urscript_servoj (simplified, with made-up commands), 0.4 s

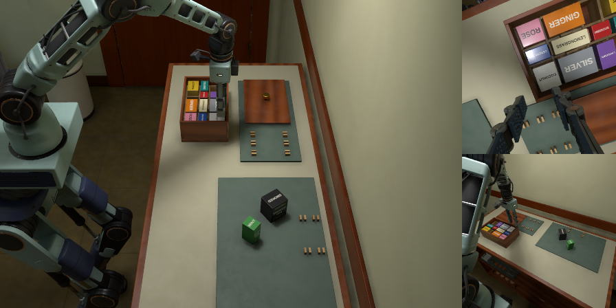R joints -7 43 28 90 -24 52 49, 521 243 149, 0 1 -100, 10 99 1, 45. Torso joints 370. Base. Camera 528 -906 1077, 1 71 -71, 100 -1 1
servoj([-0.1181, 0.7533, 0.4927, 1.5769, -0.4155, 0.9130, 0.8573])
rq_move(172)
set_torso([0.370])
set_base([0.000, 0.000, 0.0000])

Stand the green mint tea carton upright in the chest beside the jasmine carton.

servoj([0.0523, 0.7051, 0.4532, 1.6528, -0.3813, 0.8706, 0.8132])
rq_move(171)
set_torso([0.369])
set_base([0.000, 0.000, -0.0001])
